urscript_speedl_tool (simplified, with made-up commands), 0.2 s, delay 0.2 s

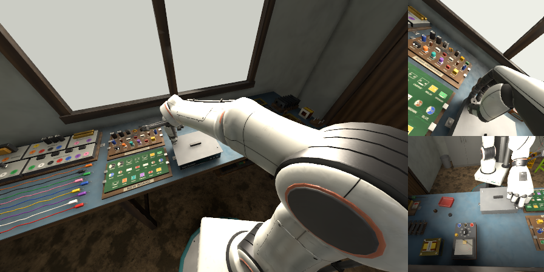R -159 519 493, 0 100 1, -36 -1 93, 14, tips 23 46 177, 34 80 178, 8 83 177, -14 61 79, -31 60 72. Base. Head 4 45. Camera 606, 0 71 70, 100 0 0

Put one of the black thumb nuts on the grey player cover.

speedl(in_tool([0.001, 0.002, -0.005, 0.00, 0.00, 0.00]), a=5)
rq_move(229)
set_thumb([0.004, -0.055, 0.010])
set_index([0.005, 0.020, 0.007])
set_middle([-0.004, 0.019, 0.006])
set_ring([0.000, 0.000, 0.000])
set_little([0.000, 0.000, 0.000])
set_base([0.000, 0.000, 0.00])
set_head([0.00, 0.00])
